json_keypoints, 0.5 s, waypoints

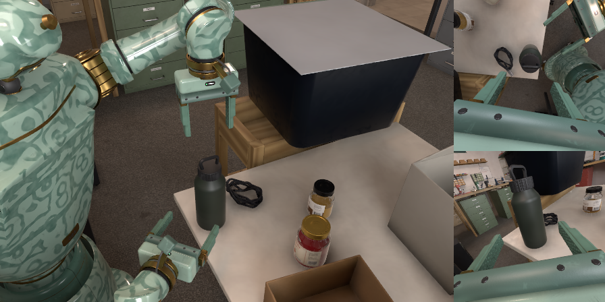R 452 51 97, 3 100 -8, 100 -3 0, 97. L 456 158 284, 1 0 -100, -79 -61 -1, 78. Camera 698 -441 723, -25 74 -62, 95 32 0
{"right": {"points": [448.2, -68.7, 106.1, 393.7, 52.8, 96.6, 510.8, 48.9, 96.7]}, "left": {"points": [454.3, 157.3, 403.7, 416.6, 127.6, 283.2, 494.6, 187.6, 284.2]}}

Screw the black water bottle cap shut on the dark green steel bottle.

{"right": {"points": [447.5, -71.7, 105.9, 393.8, 50.3, 97.0, 510.8, 45.6, 96.6]}, "left": {"points": [455.9, 158.0, 407.0, 417.8, 128.0, 286.7, 495.9, 187.9, 287.3]}}
